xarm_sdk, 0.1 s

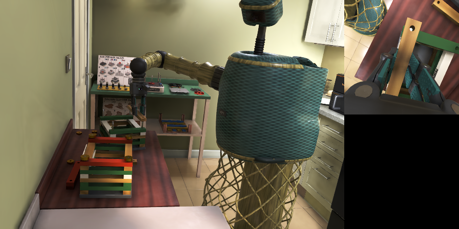R 529 -268 178, 0 18 -98, 100 2 0, 27. Base. Camera 990 1165 626, -40 -87 -29, -92 39 9
arm.set_servo_cartesian([529.0, -268.2, 177.8, -180.0, -10.1, 91.1])
arm.set_gripper_position(208)
base.move(0.0, 0.0, 0.0)

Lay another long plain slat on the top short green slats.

arm.set_servo_cartesian([529.0, -268.8, 175.9, -180.1, -10.1, 90.9])
arm.set_gripper_position(0)
